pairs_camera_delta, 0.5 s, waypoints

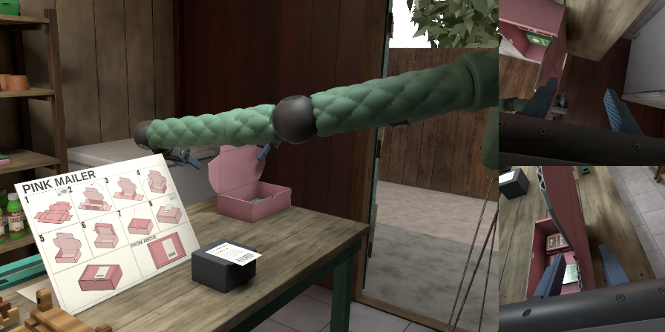R 17 -35 1722, -48 70 -52, -81 -12 58, 47. L -201 -6 1544, 50 42 76, -80 -12 59, 66. Base. Camera 538, 2 -97 -23

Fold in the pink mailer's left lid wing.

R: position x=-2 y=-1 z=+2 rotation rx=+0.5 ry=+0.5 rz=+0.6 grip=-40 | L: position x=+32 y=+15 z=+16 rotation rx=+0.4 ry=-0.6 rz=+0.4 grip=-5 | base forward=+0 left=+0 turn_left=+0.0
